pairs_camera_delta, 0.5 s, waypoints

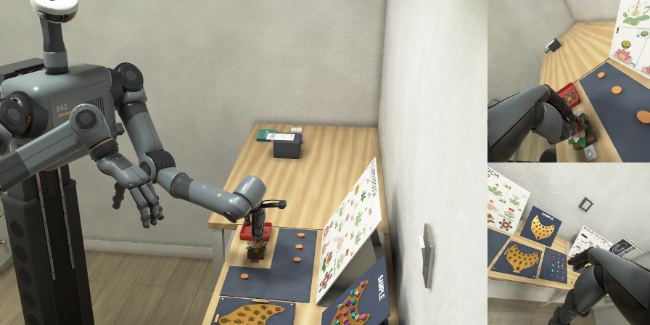R -239 106 1357, 2 92 38, 84 20 -51, 96, tips 17 -13 122, 29 106 123, 6 107 125, -18 107 121. L 42 216 1836, 1 92 39, -5 39 -92, 4, tips 17 -36 123, 24 -55 124, 6 -58 124, -13 -40 64. Base. Camera 967, -2 -92 -38

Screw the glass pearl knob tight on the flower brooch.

R: position x=+0 y=-1 z=+1 rotation rx=-0.1 ry=+0.0 rz=+0.0 | L: position x=-3 y=+0 z=-1 rotation rx=+1.0 ry=+56.0 rz=+23.3 grip=-4 thumb thumb_x=-1 thumb_y=-4 thumb_z=-1 index index_x=+0 index_y=+1 index_z=-1 middle middle_x=+0 middle_y=+2 middle_z=-1 ring ring_x=+0 ring_y=-1 ring_z=-3 | base forward=+0 left=+0 turn_left=+0.0
